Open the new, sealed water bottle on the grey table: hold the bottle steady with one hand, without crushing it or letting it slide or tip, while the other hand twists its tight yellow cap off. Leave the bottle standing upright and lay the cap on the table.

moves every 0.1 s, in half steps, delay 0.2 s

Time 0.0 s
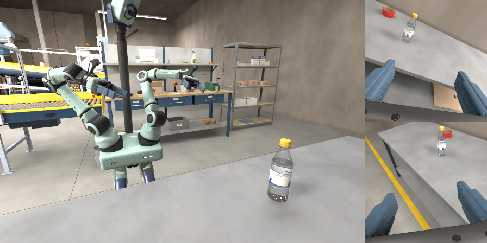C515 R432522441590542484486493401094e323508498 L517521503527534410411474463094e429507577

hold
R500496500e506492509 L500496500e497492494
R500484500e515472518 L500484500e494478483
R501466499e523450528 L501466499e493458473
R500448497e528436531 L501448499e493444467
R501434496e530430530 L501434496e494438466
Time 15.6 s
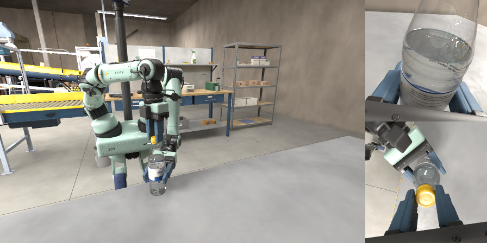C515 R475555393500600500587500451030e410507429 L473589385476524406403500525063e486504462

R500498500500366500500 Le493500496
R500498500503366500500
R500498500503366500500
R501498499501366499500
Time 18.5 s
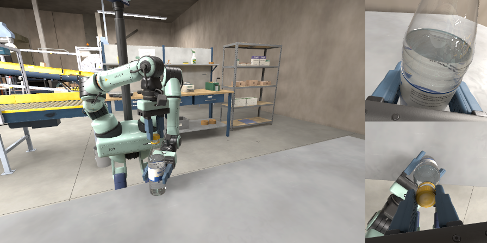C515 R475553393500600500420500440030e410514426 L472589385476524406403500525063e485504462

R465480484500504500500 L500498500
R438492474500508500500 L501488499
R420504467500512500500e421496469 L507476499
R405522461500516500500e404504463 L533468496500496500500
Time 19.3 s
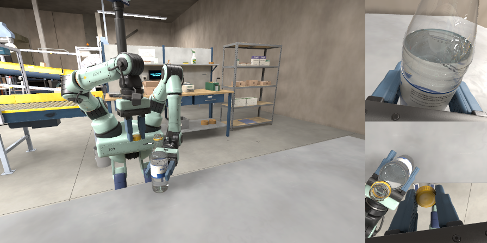C515 R456554385500600499414500449030e389513419 L479585384478524405402500522063e488500465

R439604476501518499500 L632496488500480500500
R453614481500516500500e445546481 L632498488500478500500
R465620487500514500500e458554483 L633498489500478500500
R477624491500510500500e472558483 L632500491500478500500
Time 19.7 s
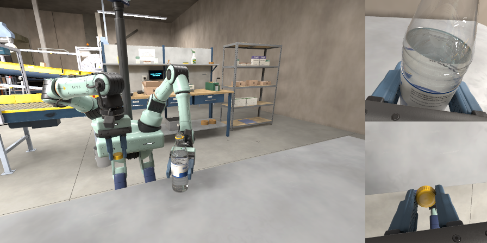C515 R443570379500600500409500459030e377518416 L500584382488524404401500512063e495502467

R483624494500508500500e480558486 L632500491500478500500
R490614496500506500500 L632498491500476500500
R494602497 L632498491499476499500e524530499
R499580499 L632498491500476500500e523534497
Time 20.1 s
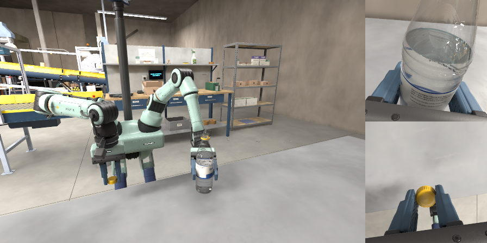C515 R439591378500600500407500465030e373528413 L522585380501524403400500499063e500507468

R499560501499502499500 L632500491500476500500
R499538501 L632498491500476500500
R499524501 L633498492500474500500
L633498492500474500500
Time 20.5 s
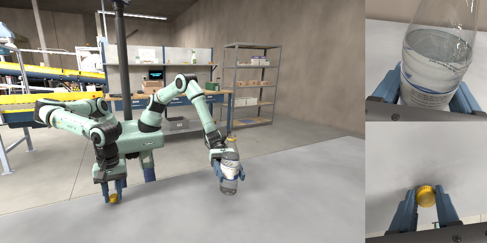C515 R439605378500600500406500466030e373534412 L545585378514524404401500485063e504513468

R500504500 L630498492500476500500
L622498492500478500500
L610498492499478499500
L589498493499482499500
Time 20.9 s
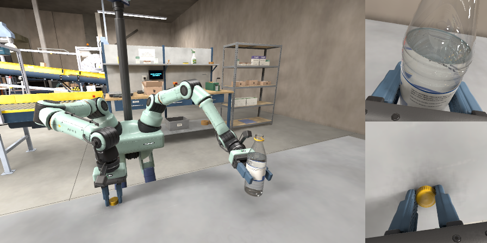C515 R439606378500600500406500466030e373534412 L568585377527524407404500472063e510522468

L566498496500486500500
L540498497500492500500
hold
hold
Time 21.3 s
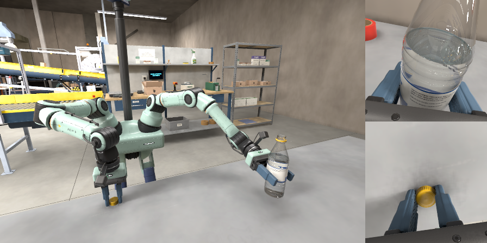C515 R439606378500600500406500466030e373534412 L583585376537524410407500462063e513530469

hold
hold
L500498500
R500500500
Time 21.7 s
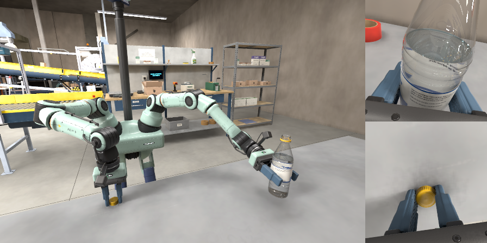C515 R439606378500600500406500466030e373534412 L584585375538524410408500461063e513531469

hold
hold
hold
R500500500500500500518 L500508500
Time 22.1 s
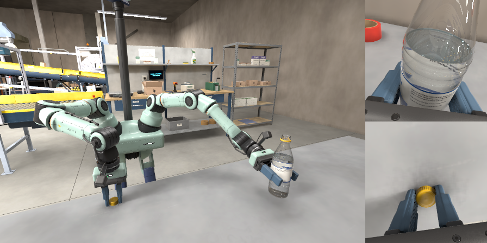C515 R439606378500600500406500466030e373534412 L584585375537524410408500461063e513531469

R500498500500500500526 L500518500
R500484500499500499500 L499524501
R499464501494500497538 L499520501
R497438506484500493500 L499512501
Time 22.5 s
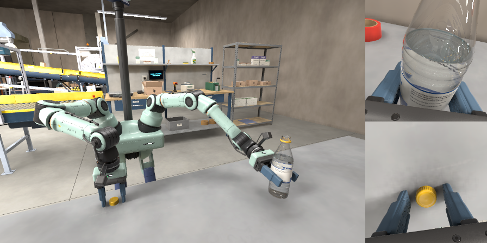C515 R439606378500600500406500466056e373534412 L584587375537524410408500461063e514533469

R494422508473500487500 L500508500
R493420513465500481500e429432525
R491430514460500477500e425436529 L500502500500500500531
R491442514458500477500e428444532
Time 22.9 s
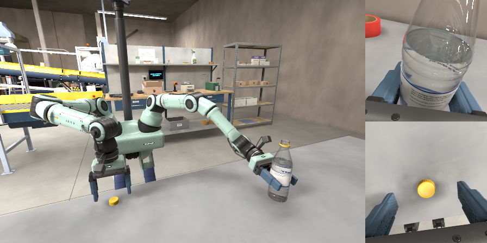C515 R438596378505599489406501466094e366524415 L584589375537524410408500461063e514535468

R493448516458500477500
R493452516458500477500
R493456516460500477500 L499502501
R491462514463498480500 L496498510
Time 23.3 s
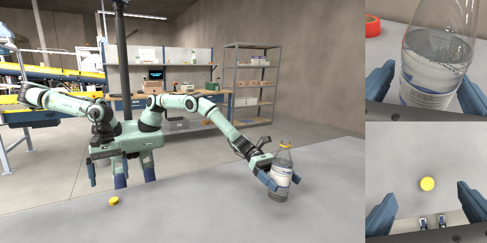C515 R437586381518592465406505465094e354515421 L584589375537524410408500461094e514535468

R494470511470498484500 L491494520
R497482508482500490500 L486490540
L479486558503500500500
L474480579506502503500
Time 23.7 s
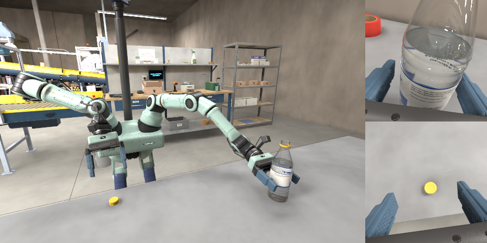C515 R435579383528580447407509463094e348509425 L583589377537524410408500461094e514531469

L473472592510504504500
L481464600517508506500
L488460599521510507500e494410554
L500462582523512509500e494428548
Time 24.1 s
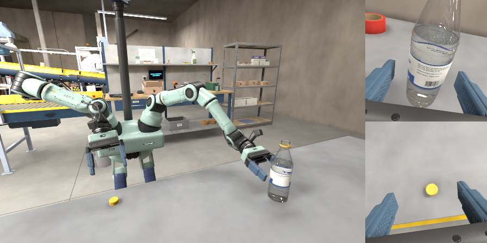C515 R435579383529579446407509464094e348509425 L579585391536528411407500462094e513515475

L507470561523510509500
L508480534517508506500
hold
hold
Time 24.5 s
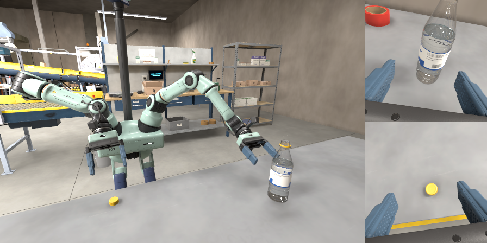C515 R435579384529579446407509464094e348509426 L579579404529540413405500468094e513505482

hold
hold
hold
hold
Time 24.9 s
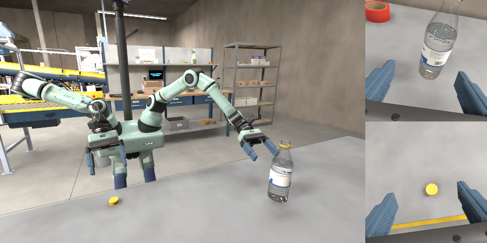C515 R435579384529579446407509464094e348509426 L579579405528543414405500469094e513505483

hold
hold
hold
hold
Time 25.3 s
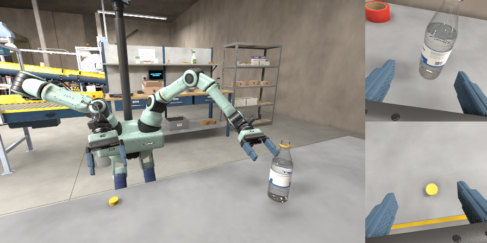C515 R435579384529579446407509464094e348509426 L579578405528543414405500469094e513505483

hold
hold
hold
hold
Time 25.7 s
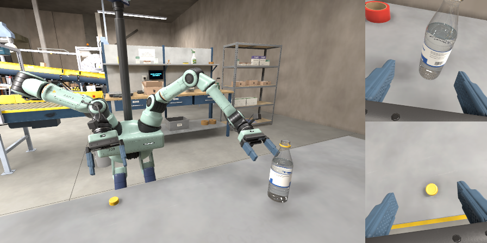C515 R435579384529579446407509464094e348509426 L579578405528543414405500469094e513505483

done
